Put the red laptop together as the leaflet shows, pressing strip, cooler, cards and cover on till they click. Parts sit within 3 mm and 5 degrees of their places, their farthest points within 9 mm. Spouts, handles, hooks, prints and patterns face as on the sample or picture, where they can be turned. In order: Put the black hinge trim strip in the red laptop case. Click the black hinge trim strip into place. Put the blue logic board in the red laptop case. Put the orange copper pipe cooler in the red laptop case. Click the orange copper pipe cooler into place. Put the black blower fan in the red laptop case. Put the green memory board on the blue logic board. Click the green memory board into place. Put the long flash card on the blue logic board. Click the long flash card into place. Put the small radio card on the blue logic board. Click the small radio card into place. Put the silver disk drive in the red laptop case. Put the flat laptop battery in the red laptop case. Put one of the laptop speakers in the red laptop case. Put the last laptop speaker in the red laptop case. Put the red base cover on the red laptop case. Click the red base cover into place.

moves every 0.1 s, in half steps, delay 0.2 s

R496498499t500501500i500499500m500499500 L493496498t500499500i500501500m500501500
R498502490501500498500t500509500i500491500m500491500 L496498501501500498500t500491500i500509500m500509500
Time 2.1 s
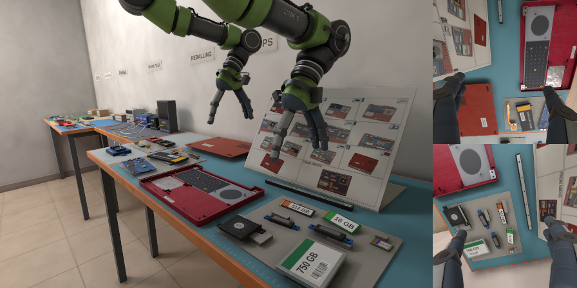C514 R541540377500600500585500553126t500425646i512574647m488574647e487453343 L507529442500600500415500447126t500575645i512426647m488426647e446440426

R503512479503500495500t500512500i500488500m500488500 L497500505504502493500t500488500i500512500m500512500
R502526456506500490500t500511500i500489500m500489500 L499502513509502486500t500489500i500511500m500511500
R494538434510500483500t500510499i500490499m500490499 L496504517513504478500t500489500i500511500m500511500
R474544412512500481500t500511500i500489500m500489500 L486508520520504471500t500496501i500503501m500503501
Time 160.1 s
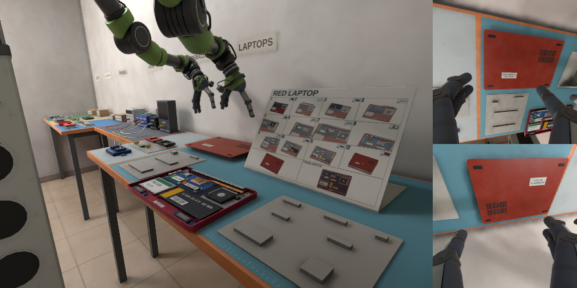C514 R517528493508593536430479569126t500426645i512573646m488573646e479461401 L482529536514598484565479426109t500564645i512437646m488438647e422458484

R501512498e503510503 L499510496e503510503
R501528496e503526503 L499526496e503526503
R499544496e503542503 L499544496e503540505
R499558496e503548503 L500558498e504544507
R500562498e503550505 L500562498e504546509
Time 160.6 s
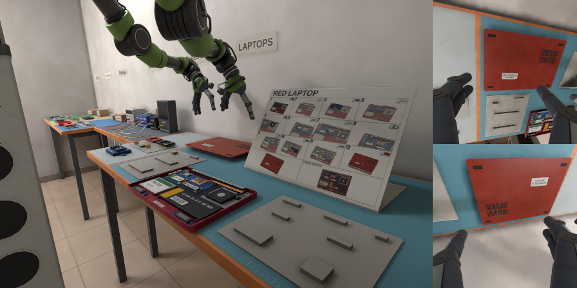C514 R517531493508593536430479569126t500426645i512573646m488573646e479463401 L482532536514598484565479426109t500564645i512437646m488438647e422460484

R500558498e503552503 L500558498e503548505
R500556498e503552503 L499554496e503550505
R499552496e503552503 L499550496e503550503
R499552496e503550503 L499552496e503550503
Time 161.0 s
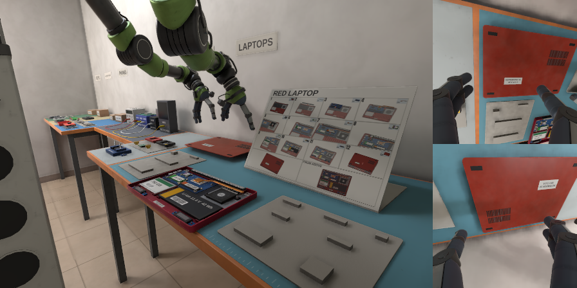C514 R517542493508593536430479569126t500426645i512573646m488573646e479472402 L482543536513598484565479427109t500564645i512437646m488438647e423468484

R499550496e503550503 L501550496e503550503
R500552498e503550503 L501552496e503548503
R501550498e503550503 L501550498e503550503
R501546498e502552501 L500544498e500552502
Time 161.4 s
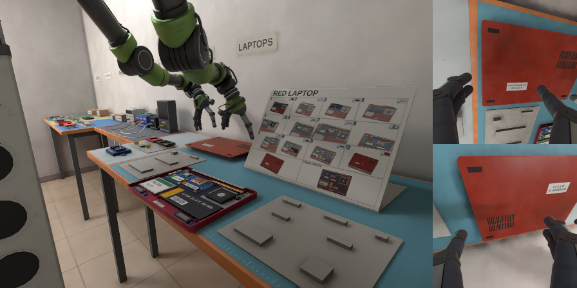C514 R517551493508593536430479569126t500426645i512573646m488573646e479481402 L482552536514598484565479427109t500564645i512437646m488438647e422478484

R501534496e502548501 L500534498e500550500
R499520496
L499506496
hold
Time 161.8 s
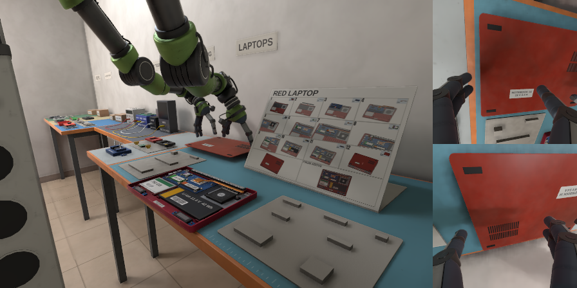C514 R517559493508593536430479569126t500426645i512573646m488573646e479492401 L482560536514598484565479426109t500564645i512437646m488438647e422489484

hold
R501508498 L501506496
R503516497502500501500 L502514493
R503526497 L502522493
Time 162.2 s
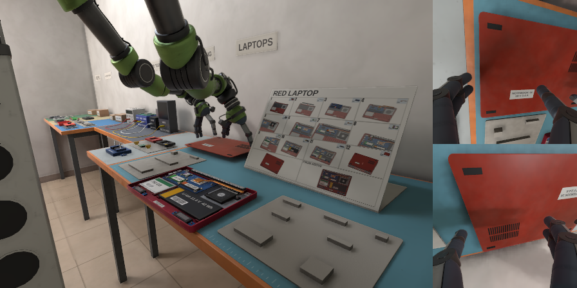C514 R517559493508593536430479569126t500426645i512573646m488573646e479493401 L482560536514598484565479426109t500564645i512437646m488438647e422489484

R500528498 L502526493
R498524499 L502524493
R494518501500500500500 L504518493
R493510504 L506508490
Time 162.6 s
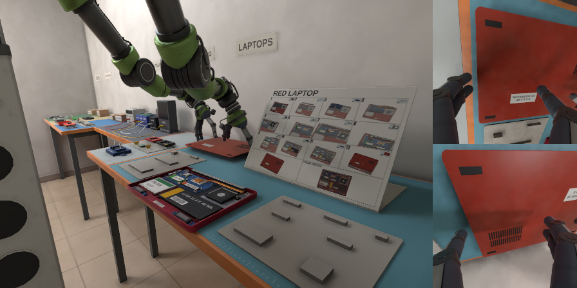C514 R517564493508592537430478568126t500426645i512573646m488573646e479492402 L483564535513598484564479426109t500564645i512437646m488438647e423488484

R491504506 L507502488
R491500506 L507498486
R491498506 L507498486
R493496506 L505498488
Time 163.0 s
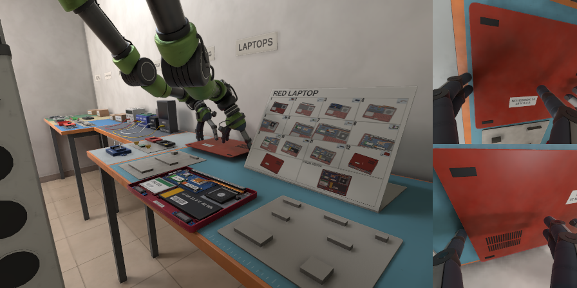C514 R516566495508593537430478568126t500425645i512573646m488573646e479491404 L484566534513598484564479426110t500564645i512437646m488437647e424488484

Rt500502501 Lm500501500
R496498501 Li500503501
Rt500505502 Lm500504500
Rt500506502 Li500505501m500505501
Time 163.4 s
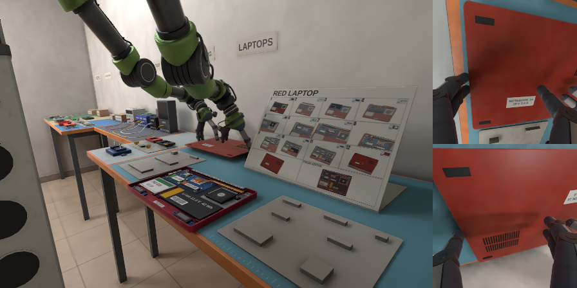C514 R515566496508593537430479569126t500422644i512573646m488573646e479490405 L484566533513598484565479426113t500564645i512434646m488434646e424489483

Rt500507503
R498494499t500508503 L501494496500500498500i500506502m500506502
R498490499t500508503 L501490496i500507502
R498484499t500509503 L501484496m500507502
R498480499 L501478494i500508502m500508502
R493478496t500509503 L497478488i500508502
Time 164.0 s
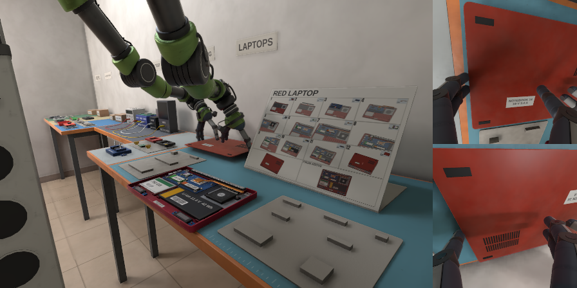C514 R515565495508593537431479569126t500424644i512573646m488573646e479490405 L484566533514598484564479426113t500564645i512434646m488434646e424489483

R485482487 L489484480i500509502m500508502
R471488474t500509504 L477490466500500500500m500509502
R460490460 L464490453i500509502
R445490443 L451490436i500510502m500509502
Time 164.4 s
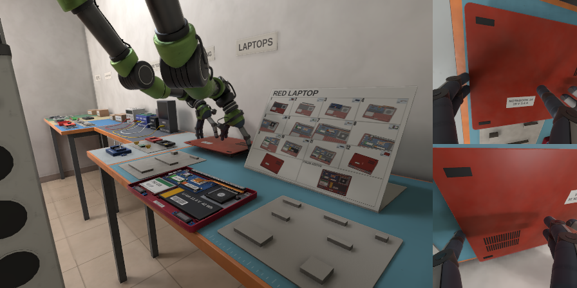C514 R515562494508593537431479569126t500424644i512573646m488573646e478492403 L483563532514598485565479427112t500564645i512435646m488435646e422491481

R435490425t500510504 L439490418m500510501
R425492413t500511504 L430492406
R422492408 L428494398i500510501
R423494403t500512504 L429494394m500510502
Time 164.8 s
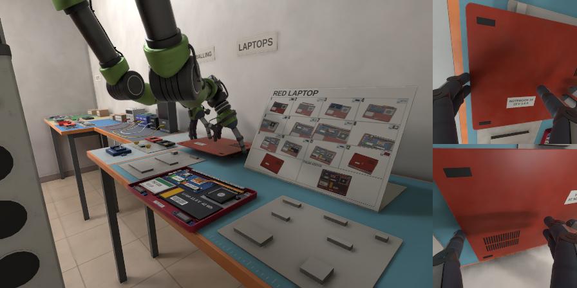C514 R506561484508593537431479569126t500424645i512573646m488573646e474499393 L475562522514598485565480427111t500564645i512436647m488436646e415500470

R427494402500498502500 L433496393498498500500i500510501
R430496400 L436496390
R436496398t500512504 L440496389
R440496395t500513505 L445498386
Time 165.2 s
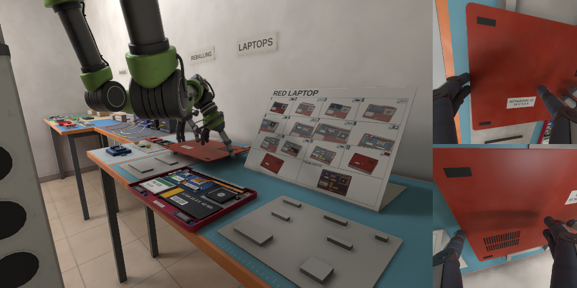C514 R493561465508593537430479569126t500424645i512573646m488573646e467508371 L461561504514598485566480427111t500564645i512436646m488436646e402510448

R445496392 L451498382i500511502m500511502
R453498390500496500500t500513505 L456498379
R459498389 L464498377498500499500
R468498386t500514505 L472500375
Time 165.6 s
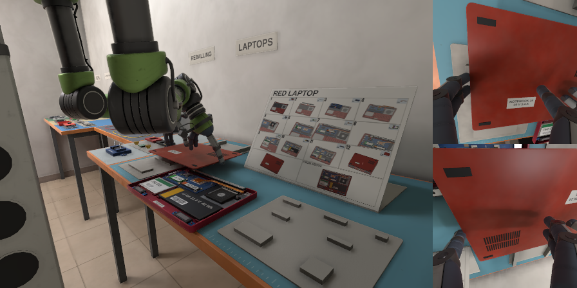C514 R485560449508593537430479569126t500424645i512573646m488573646e465511357 L453561488514598486566480427111t500564645i512436646m488436646e395512434

R476498384 L481500373i500511503
R486500382502498501500t500515505 L490500373i500512503m500512503
R492500383 L498500373
R500500383 L506502373498498499500
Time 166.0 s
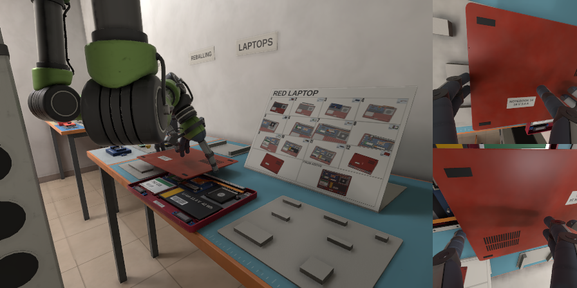C514 R480561427508593536429480568126t500424645i512573646m488573646e465511333 L448561465514598485566480428111t500564645i512436646m488436646e382510413

R509502385 L514502373
R517504385t500515504 L521504374i500513502m500513502
R524506387500498502500 L528506376
R526506395t500516504 L529508384i500514502m500514502
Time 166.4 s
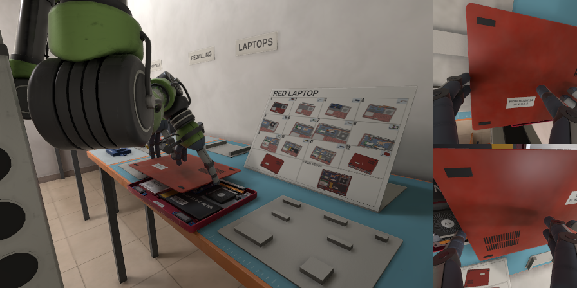C514 R482561406508593537429479567126t500425645i512573646m488573646e465505312 L450562444514598486567480428111t500564645i512436647m488435647e368505406

R527508407t500516505 L533508397
R523508426 L529508417
R518506448 L526506436
R511504469 L518504456
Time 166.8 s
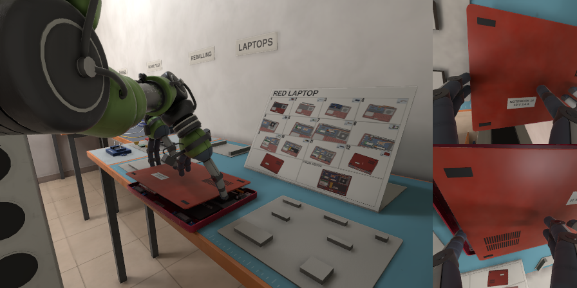C514 R487563389507593536429479567126t500425645i512573646m488573646e457497297 L454563427513598486567480428110t500564645i512436647m488436647e356503414

Li500514502m500514502
hold
Rt500517506
hold
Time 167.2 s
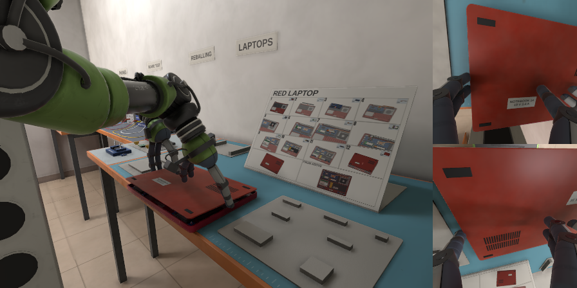C514 R489564384507593536429479567126t500425645i512573646m488573646e452495294 L456564422514598485567480428110t500564645i512436647m488437647e355503418

hold
R498502509502498501500 L506502499500498498500
R501506512t500518506 L509506502
R503508512 L507510502i500514502
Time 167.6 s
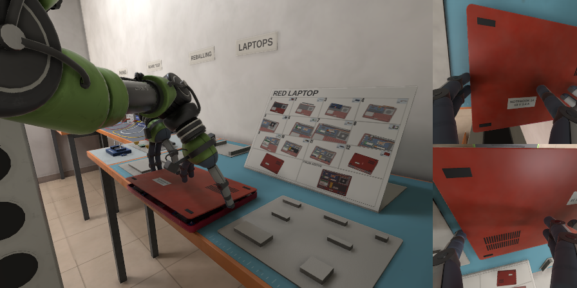C514 R489564384507593536429480567126t500425645i512573646m488573646e452495294 L456564422514598485567480428110t500564645i512437647m488437647e355503418

R502510508 L505510503
R501510504 L502510501
R500508502 L500508502
R502506500 L499506502
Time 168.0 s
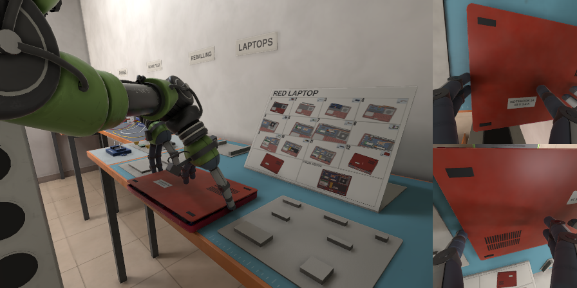C514 R490566385507593536429479567126t500427646i512573646m488573646e450495295 L456566423514598486567480429109t500564645i512437647m488437647e355503418

R505504497t500514504 L495506505
R509502494 L492504508
R512502489t500510502 L489502513i500510501m500509501
R508500492t500507501 Li500507501
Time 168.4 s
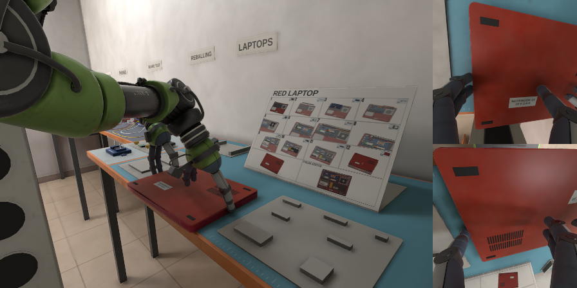C514 R491567384507593536428479567123t500433648i512573646m488573646e448495295 L455567424514598486567480429104t500564645i512442647m488442647e355503417

Rt500503500 L495500505i500503500m500503500
Rt500498500 Li500499500m500499500
Rt500496499 Li500497500m500497500
Rt500494499 Li500493499m500493499
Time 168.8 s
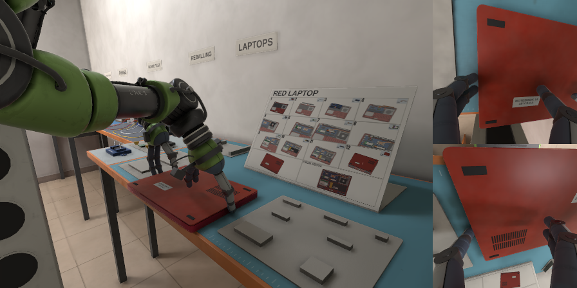C514 R492567383506593537428479566119t500437649i512573646m488573646e445494295 L454567425515598485567479429100t500564645i512447648m488447648e355503415

Rt500492497 Li500492499m500492499
Rt500492497 Li500493499m500493499
hold
R500502502 L501502504
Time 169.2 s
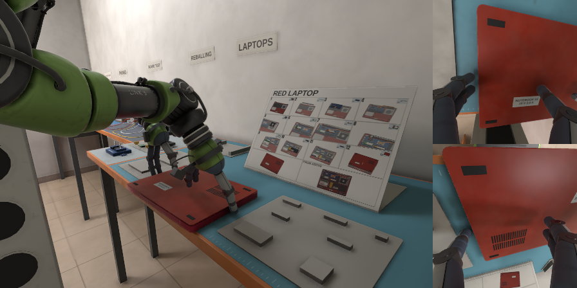C514 R492567383506593537428478566125t500430647i512573646m488573646e445494295 L454567425515598485567479429106t500564645i512440647m488440647e355503415

hold
R501500504
hold
hold
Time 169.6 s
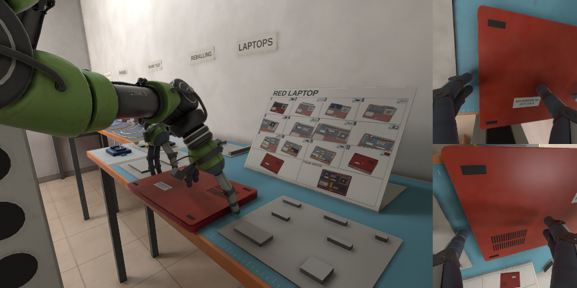C514 R492567383506593537428478566126t500426645i512573646m488573646e445494295 L454567426515598485567479429109t500564645i512438647m488438647e355503415

R500500500
hold
R500502502493502498500 L500502498505500505500
R499506504481504496500 L501504496513500513500
R498508509472506494500 L504506493519500518500
R498508511470508495500 L507506494519500518500
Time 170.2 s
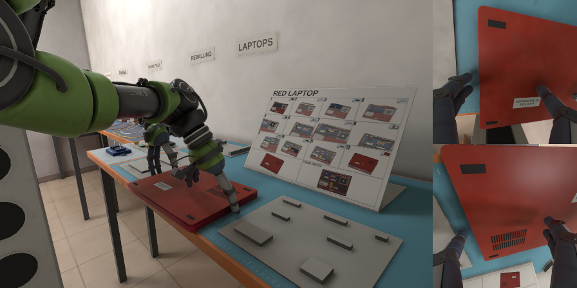C514 R492567383507593536428479567126t500426645i512573646m488573646e445495296 L454567426514598486567480429109t500564645i512438647m488438647e355503415

R498506511472506494500 L505506497516500517500
R499508506476504495500 L503506497515500513500
R499508504481504496500 L501508498513500511500
R500512502483504498500 L500512498511500510500
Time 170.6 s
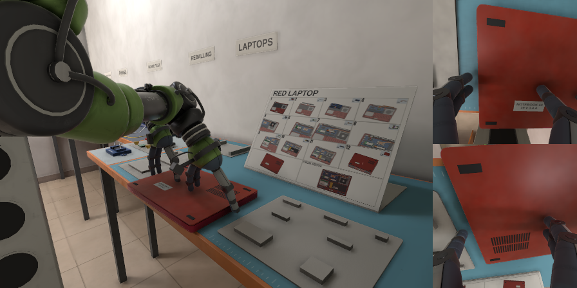C514 R492568384511598519431494572126t500426645i512573646m488573646e456501304 L455569425503600497568496427109t500564645i512438647m488438647e357505423

R500514502486502495500 L498514500509500510500
Ri500499501 L498514500
R501514504493500496500 Lt500502501
hold
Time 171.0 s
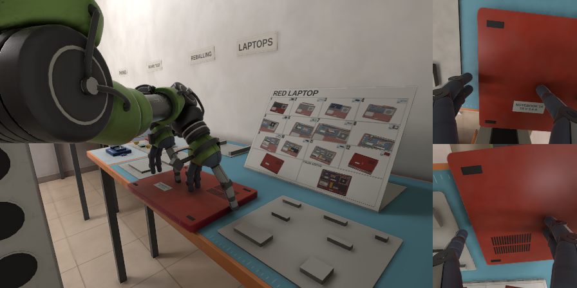C514 R492568384511599512432499573126t500426645i512574646m488573646e457503307 L455568425500600501569501427108t500563645i512438647m488438647e358505425

hold
Ri500499501
Lt500503500
R502506500499500494500 L497510503503502503500
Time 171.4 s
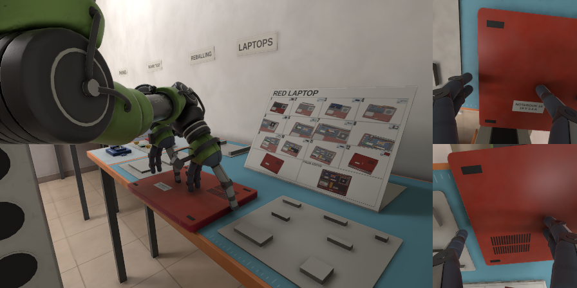C514 R492568385510599512432498573126t500426645i512573646m488573646e456503307 L455568424500600501569501427108t500563646i512438647m488438647e358505425

R501496498505500495500i500500501 L497498503498502500500
R503472495512500497500 L495474503495502497500
R504444491516498498500 L495446505492500494500
R510416481518496500500 L487418513491500490500
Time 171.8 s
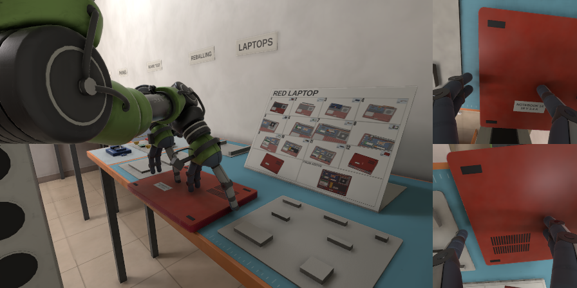C514 R492568384510598514431497573126t500426645i512573647m488573646e456503306 L455568425501600499568499427110t500565646i512438647m488438647e357505424

R514402474518496500500i500500499 L478404520489500490500t500499500
R523402468515498501500 L470404528489500490500
R526414465513498501500 L469414532492500494500
R526438471 L474438529495500495500
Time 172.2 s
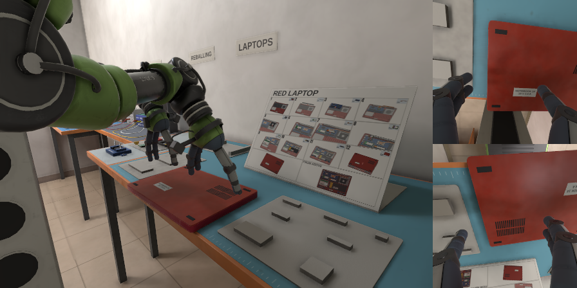C514 R494554382510596525430489571126t500426645i512572647m488573646e451498299 L453554427507600494568491427110t500565646i512438647m488438647e355503419

R520460479 L480460521
L488482511
R505492495
hold
